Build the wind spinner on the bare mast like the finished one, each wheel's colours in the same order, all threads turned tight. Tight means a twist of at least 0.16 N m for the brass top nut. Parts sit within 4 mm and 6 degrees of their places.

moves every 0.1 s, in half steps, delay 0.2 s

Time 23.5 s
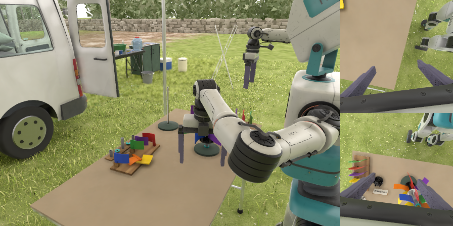C522 R602585570500600500449500414128e677527566 L520615430501600505599500484128e534559354

R515502507496514504500e522512500
R519504507494520504500e526512498
R520506507492524505500e530522500
R520508507492526507500e532530502
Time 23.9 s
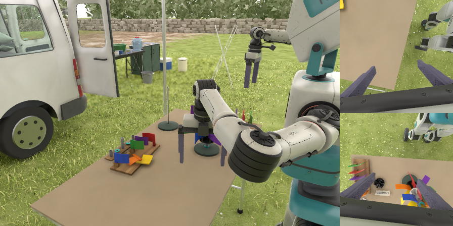C522 R605586572496600497439495421128e682530566 L520615430501600505599500484128e534559354

R520510505490528507500e534536504
R520512501486530507500e534540506
R516516497484530507500e532546506
R511520491482530507500e527554508 L500500500
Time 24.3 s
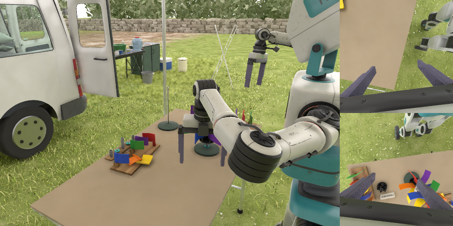C522 R609587572490599491426487434128e687535567 L520615430501600505599500484128e534560354

R505522486480528507500e523558508
R497524478478528505500
R490524471476526504500
R484522465474522504500e497568516
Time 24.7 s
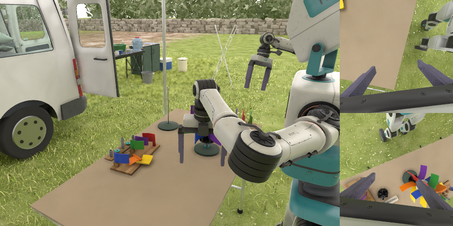C522 R611593569480596479413473458128e694551569 L521614430501600505599500484128e534559354

R475520460474520502500e487570519
R469518452476516500500e473568520
R464514444478512498500e461564521 Le502500500
R460508439480510495500e451556523
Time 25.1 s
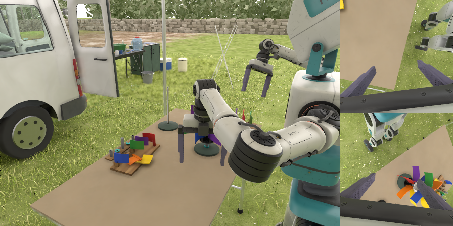C522 R606597560474590464409465478128e691566573 L520614430501600505599500484128e534559354

R457502433484506495500e439544522
R457498431485502493500e433534521
R459494429489500491500e427522519
R465492428495500488500e425510517
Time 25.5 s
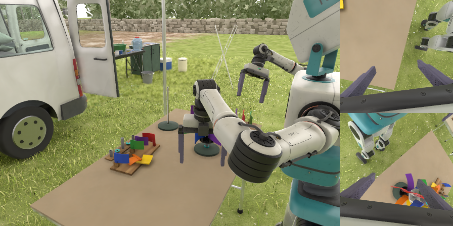C522 R596598546476585454406467487128e678576578 L520614430501600505599500484128e534559354

R469490430499498488500e421498513
R475488432503498488500e420488509
R482488437507498487500e422480505
R486490443511498489500e426470501
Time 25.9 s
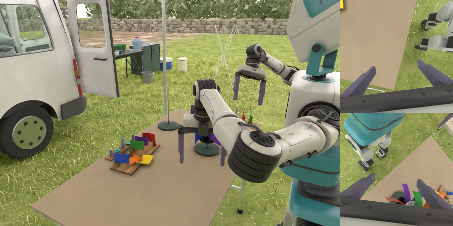C522 R589596530486587453404477487128e660576581 L520614430501600505599500484128e534559354

R490492449515498489500e432462499
R495496454517500489500e438458496
R497496462519502491500e445454492
R500498470522504493500e453450489
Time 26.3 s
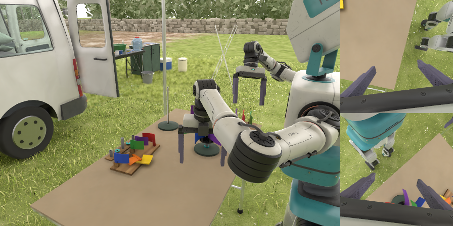C522 R587595519494592462402487484128e648571581 L520614430501600505599500484128e534560354

R502500476522504495500e459454487
R501500482520504495500e463456485
R501500488518504497500e473458486
R503500492516504497500e477464486
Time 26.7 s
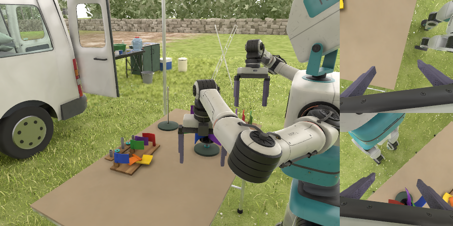C522 R587594513499598480401496485128e634558578 L520614430501600505599500484128e534560354

R504500494516504497500e477472488
R502500496514504499500
R502500498510504499500e491478493
hold
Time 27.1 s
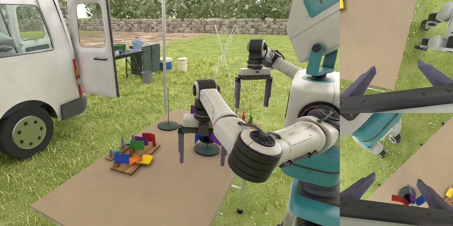C522 R588594511500600493401499489128e629551575 L520614430501600505599500484128e534559354

R500500500502500500500
hold
R500500500
hold
